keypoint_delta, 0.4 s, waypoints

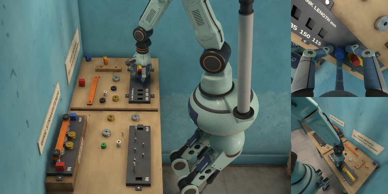R -11 1079 1639, -2 100 2, -18 -3 98, 37, tips 0 -27 146, 23 13 146, -23 13 146. Base. Camera 1132, 0 59 81, 100 -1 0

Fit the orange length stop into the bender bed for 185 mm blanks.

R485471515503499494501500503t500499500i500500501m500500500
